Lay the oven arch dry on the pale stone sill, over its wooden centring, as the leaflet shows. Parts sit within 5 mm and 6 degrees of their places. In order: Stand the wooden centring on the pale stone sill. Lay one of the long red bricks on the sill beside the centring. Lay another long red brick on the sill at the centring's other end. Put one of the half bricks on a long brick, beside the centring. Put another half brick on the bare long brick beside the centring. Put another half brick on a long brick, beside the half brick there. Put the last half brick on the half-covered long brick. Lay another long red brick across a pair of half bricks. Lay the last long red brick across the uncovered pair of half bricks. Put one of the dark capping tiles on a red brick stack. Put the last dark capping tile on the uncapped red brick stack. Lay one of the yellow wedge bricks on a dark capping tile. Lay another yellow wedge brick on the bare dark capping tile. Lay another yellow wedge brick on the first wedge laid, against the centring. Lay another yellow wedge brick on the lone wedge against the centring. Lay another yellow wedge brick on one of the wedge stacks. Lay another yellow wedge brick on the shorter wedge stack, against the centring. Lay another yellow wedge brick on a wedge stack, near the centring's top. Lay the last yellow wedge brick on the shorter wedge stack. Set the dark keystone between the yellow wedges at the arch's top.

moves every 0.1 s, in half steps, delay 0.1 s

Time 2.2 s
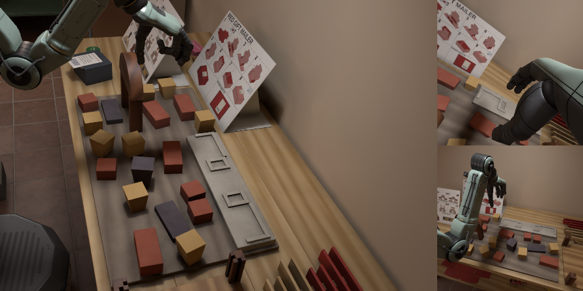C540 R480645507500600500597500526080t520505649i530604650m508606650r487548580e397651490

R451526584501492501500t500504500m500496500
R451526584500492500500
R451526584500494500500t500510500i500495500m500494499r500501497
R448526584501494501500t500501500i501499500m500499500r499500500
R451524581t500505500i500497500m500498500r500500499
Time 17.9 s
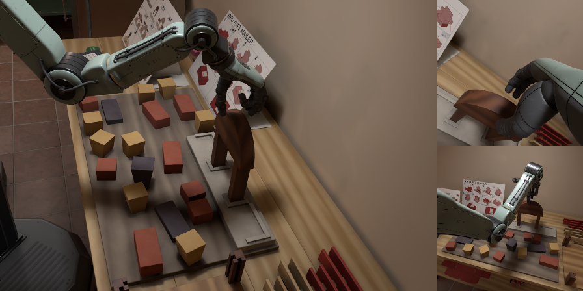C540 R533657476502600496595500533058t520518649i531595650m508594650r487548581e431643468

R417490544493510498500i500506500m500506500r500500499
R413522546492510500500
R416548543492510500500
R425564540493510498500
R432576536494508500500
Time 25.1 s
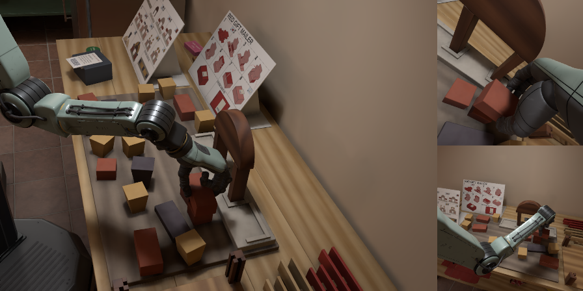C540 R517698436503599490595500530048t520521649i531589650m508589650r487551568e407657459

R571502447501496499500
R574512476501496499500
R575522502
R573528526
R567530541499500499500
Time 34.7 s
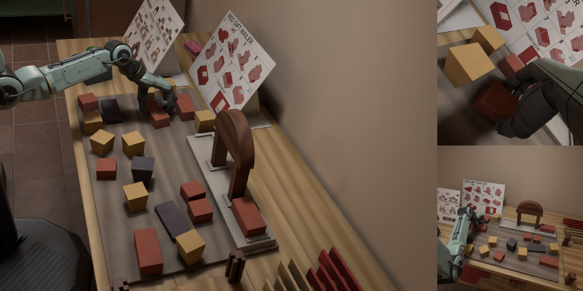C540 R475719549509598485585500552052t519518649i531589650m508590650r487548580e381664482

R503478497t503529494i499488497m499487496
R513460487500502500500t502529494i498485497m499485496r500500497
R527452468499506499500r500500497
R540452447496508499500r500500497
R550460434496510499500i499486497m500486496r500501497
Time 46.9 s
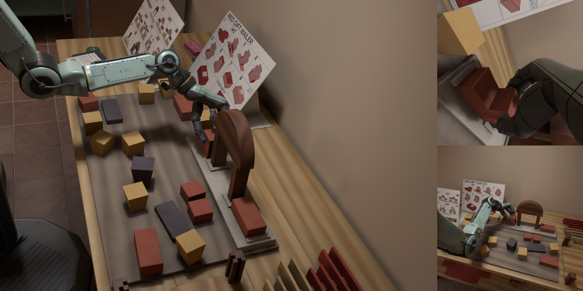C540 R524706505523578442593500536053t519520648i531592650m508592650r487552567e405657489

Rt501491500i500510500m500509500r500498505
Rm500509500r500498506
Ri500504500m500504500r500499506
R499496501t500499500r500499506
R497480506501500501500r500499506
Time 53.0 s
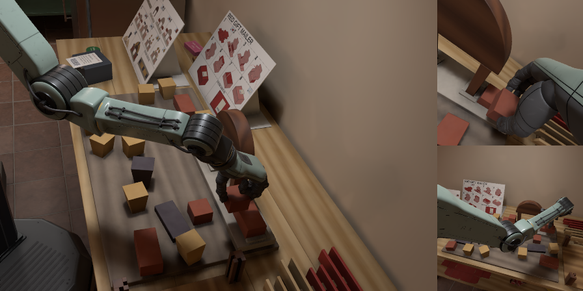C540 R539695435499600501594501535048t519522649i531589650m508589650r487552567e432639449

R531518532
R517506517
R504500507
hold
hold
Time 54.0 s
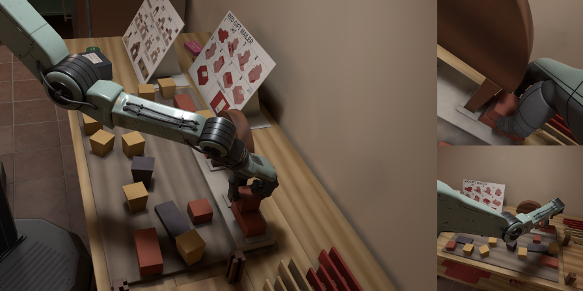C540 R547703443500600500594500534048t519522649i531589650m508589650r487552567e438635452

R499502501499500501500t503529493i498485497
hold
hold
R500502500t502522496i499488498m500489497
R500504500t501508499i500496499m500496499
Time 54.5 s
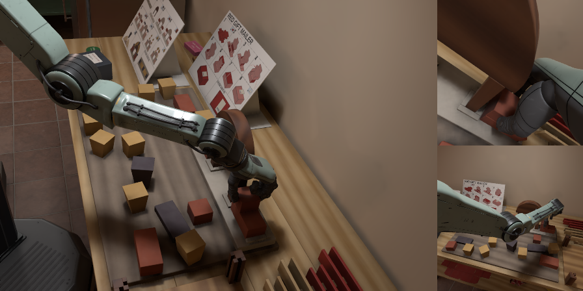C540 R546704444500600499594501534048t520522649i530589650m508589650r487552567e438635452

Rt499500500i500501500m500501500
Rt499500500
Rt499500500i500501500m500501500
Rt500499500i500501500m500501500
Rt500498500i500503500m500503500
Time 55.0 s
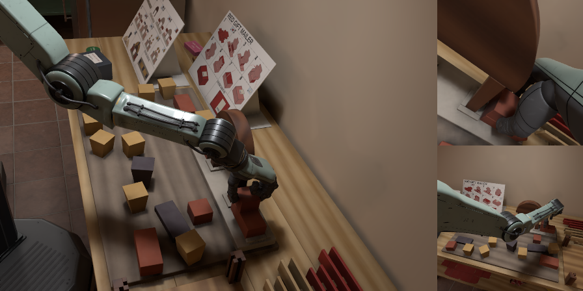C540 R546705444500600499594501534053t519519649i531591650m508591650r487552567e438635452

Rt500494500i500507500m500507500r500499503
Rt500492500i500509500m500509500r500499506
Rt500494500i500506500r500499506
Rr500499507
R500496500r500499506
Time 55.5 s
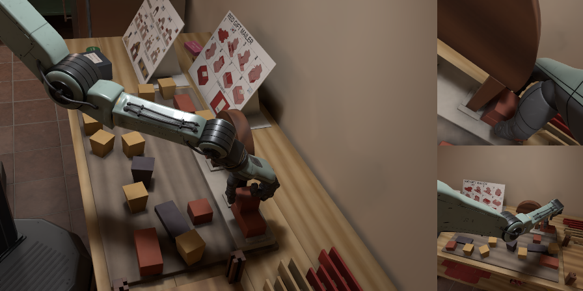C540 R546705444499600499594501534069t519512649i531600650m508601650r487550573e438635452

R503484492r500498505
R504468482r500499503
R505448470
R498434463t500501500i500498500m500498500
R478436466499498499500t501500500i500499500m500499500
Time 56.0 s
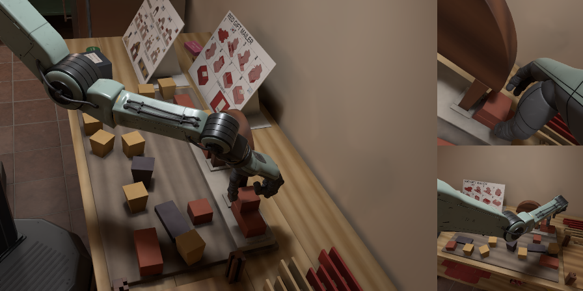C540 R547696439500600499594500534070t519511649i531600650m508601650r487548580e439634450

R457448473496498499500t501507500i500497500m500496500r500500499
R442462481t500502500m500497500r499500500
R429474491496500499500t500503500i500498500r499500500
R419488498494498500500t500512499i500493500m500493499r500500498
R412506507492498500500t500501500i500499500m500499500r501500500
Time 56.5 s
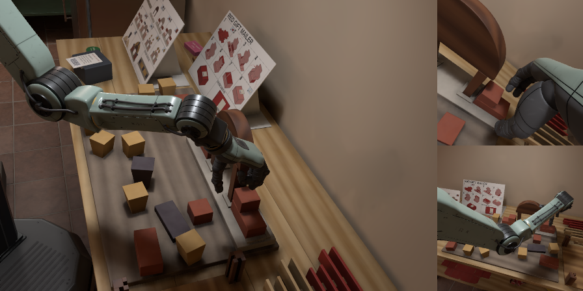C540 R533684433502600495594499535063t520515649i531597650m508597650r486548579e428643450

R413524517490498498500i500501500m500501500
R437554533490496498500
R468576542490496498500r500500501
R487584541492498497500
R497576531494498497500
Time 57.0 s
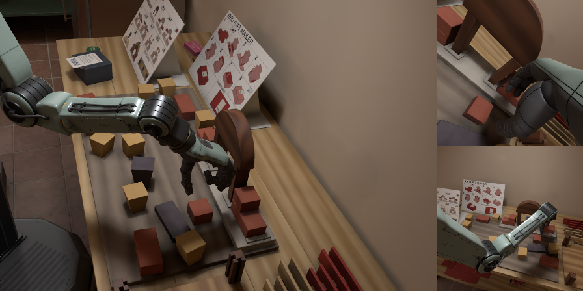C540 R517696440505599486593500538061t520516649i531596650m508596650r487548580e409656458

R498558518496500499500
R497538508
R497520503
hold
hold
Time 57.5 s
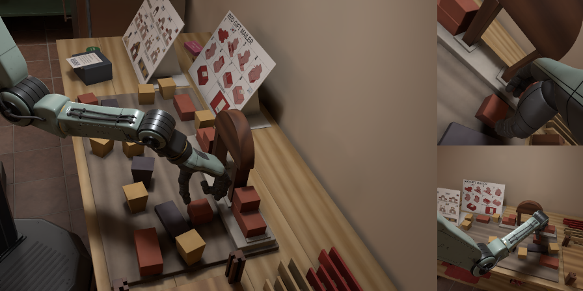C540 R516708443506598484593500538061t520516649i531596650m508596650r487548580e405658461

hold
R500512500
R500526500
R503538500
R501544501
R500538500
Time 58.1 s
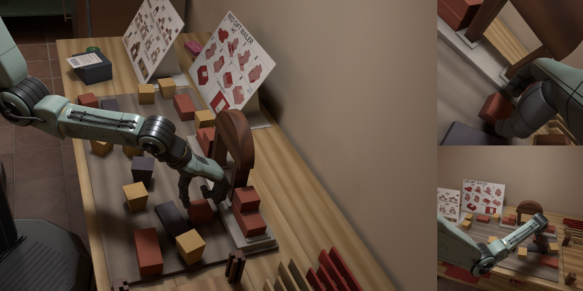C540 R517713443506599484593500538061t520516649i531596650m508596650r487548580e405658461

R500528500t500502500i500498500m500498500
R500514500t500505500i500495500m500495500
R499506501m500495500
Rt500505500i500495500m500495500
R500500500t500499500i500495500m500495500
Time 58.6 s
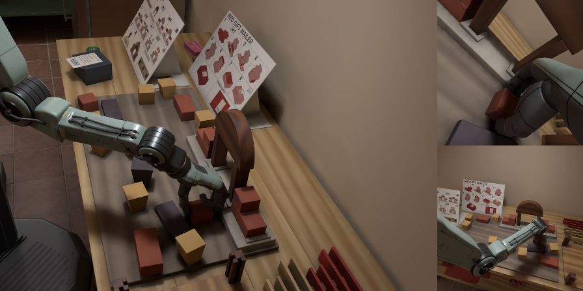C540 R517720443506598484593500538054t520519649i531592650m508592650r487548580e405658461

Rt500500499i500499500m500499500
Rt500511498i500496499m500496498r500500498
Rt501523496i499492498m500492497r500500496
Rt502530494i499487498m500488497
R500496500t502528494i499487498r500500496
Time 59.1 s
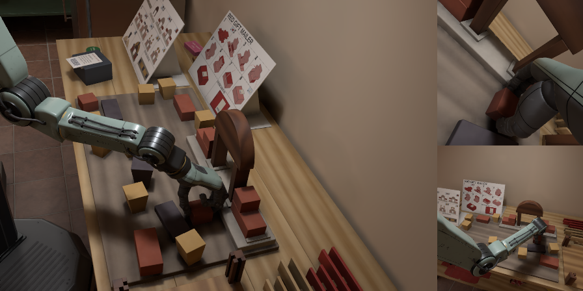C540 R517720443506598484593500538050t520521648i531590650m508590649r487549578e405658461

R500480500t502528494i499486498m499486497r500500497
R501462499m499485496r500500497
R503438494r500500497
R506420489
R516416471m500486496r500501497
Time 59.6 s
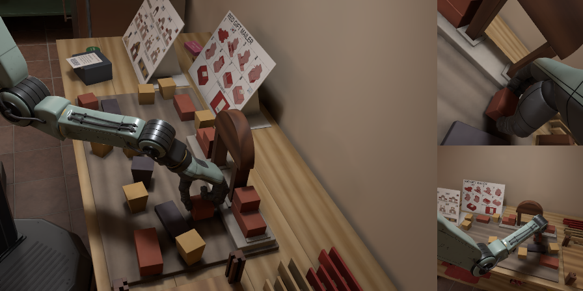C540 R517712443507598484593500538049t520522649i531590650m508590650r487549573e405658461

R528422451
R536438434501502501500
R542454426501504501500r500501498
R553468426500504500500
R564480437499504499500
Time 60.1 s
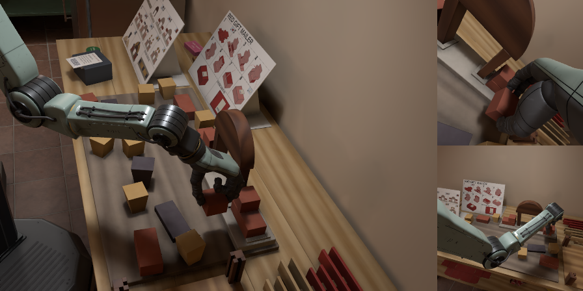C540 R525694429506599485593500536049t520522649i531589650m509590650r487550569e416651453

R571498470t503528494i498486497m499486496r499502499
R579514504500502500500
R575524528
R563528542
R545526540
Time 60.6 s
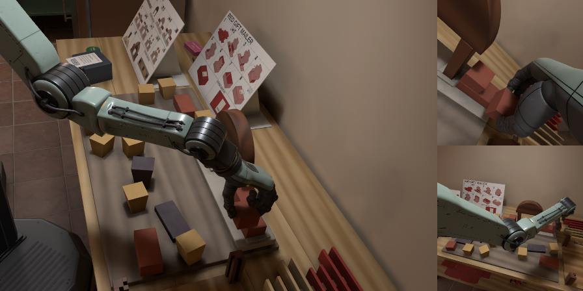C540 R544695423505599485594501534048t520522649i530589650m508589650r486552567e434637447

R528516529
R514506517
R504502507499500499500
hold
hold
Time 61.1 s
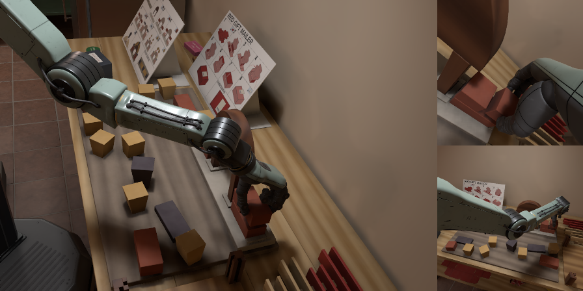C540 R551699429505599484594501534048t520522649i530589650m508589650r486552567e440632449

R499510504
R497522508
R497522508
R498516507
R499508504
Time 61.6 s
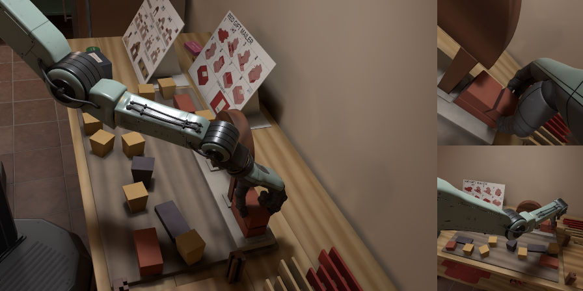C540 R551703430505599484594501534048t520522649i530589650m508589650r486552567e440632450

hold
Rt501528493
hold
R500502500t501522496i499490498m500490497
Rt500507499i500496499m500496499
Rt501500500i500501500m500501500
R500504500t500499500
Ri500501500m500501500
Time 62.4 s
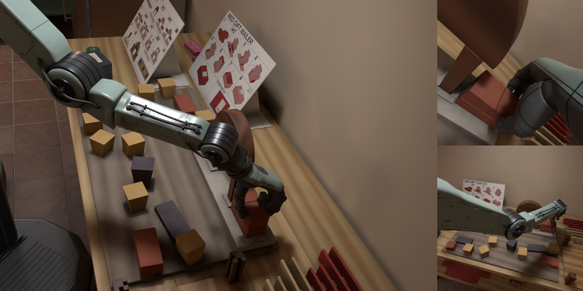C540 R551704431506599484594500534051t520520649i531590650m508590650r486552567e440632450

Rt500499500i500501500m500501500
Rt500498500i500503500m500503500
Rt500494500i500506500m500507500r500498503
Rt500492500i500509500m500509500r501497507
Rt500494500i500506500r501497508
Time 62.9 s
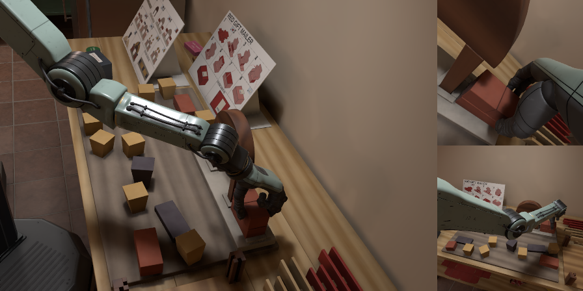C540 R551705431505599484594500534061t520516649i530596650m508596650r486551569e440632450

Rm500503500r500498507
R500496497i500501500r500499505
R504482490r500500504
R506462480
R506438469499498501500
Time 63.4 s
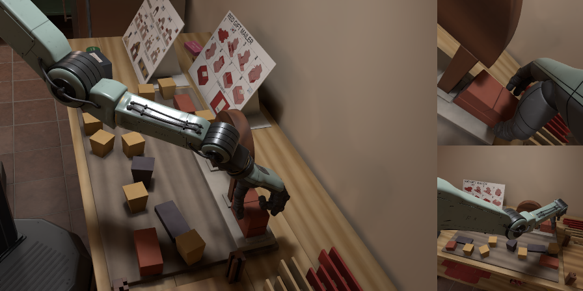C540 R552702429505599484594500534070t520511649i531601650m508601650r487548579e440632449

R502424465500496500500i500501500m500501500
R481430477501492501500
R456444495501486501500
R440454511501482501500
R426468524503480503500
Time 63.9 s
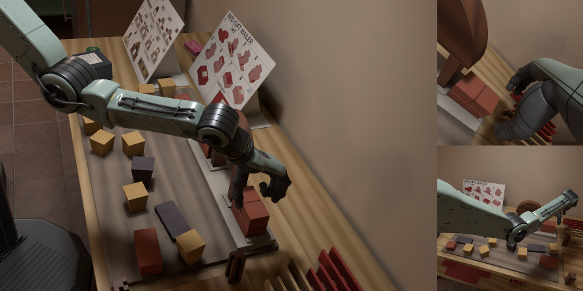C540 R546684424507599484591500542071t520511649i531601650m508601650r487548580e438633446

R416482537503478503500
R410494545503476503500
R406500550503476503500
R405504551504476504500
R405506554503476506500
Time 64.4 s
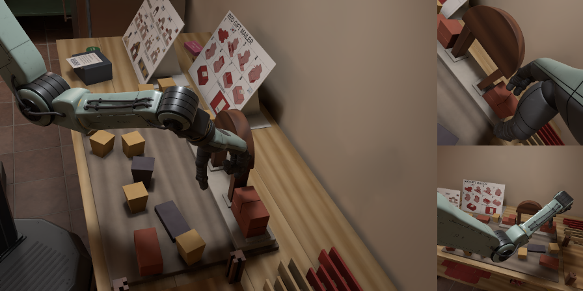C540 R522680435509599488580500560071t520511649i531601650m508602650r487548580e422647450

R405508554501476504500
R407508554503476503500
R407508554504476504500
R406508555503474506500
R409508558503474506500
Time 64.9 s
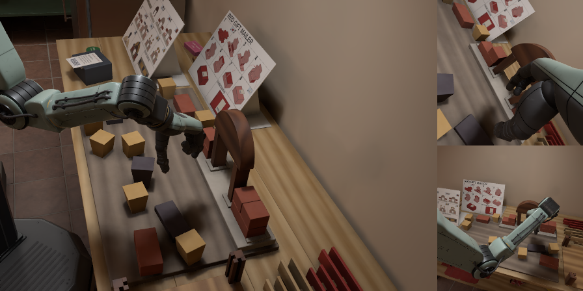C540 R497682450510599491564500577071t520511649i531601650m508602650r487548580e404658457

R410508560503474506500
R413508562504474504500
R414508567503474503500
R416508571501472504500
R418506571503472506500
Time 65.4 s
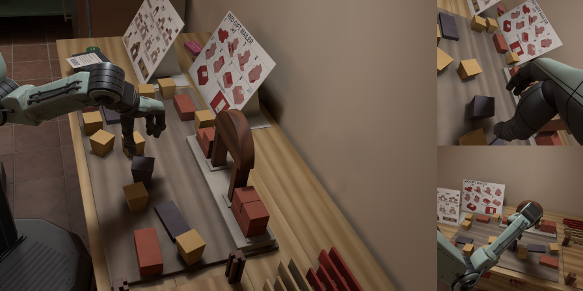C540 R472683467510599494544501590071t520511649i531601650m508602650r487548580e387663465

R421506574503472506500
R427508577503472506500
R428508581503470506500
R431508584503470503500
R435508585503470503500
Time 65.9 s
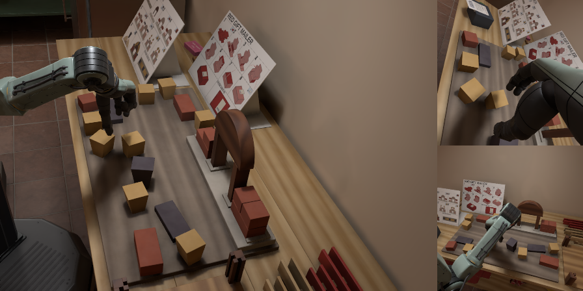C540 R452685488508600497518501598071t520511649i531601650m508602650r487548580e373665471

R438508588503470506500
R442508593503468506500
R448508595501468504500
R452506597501468504500
R453506598504468504500
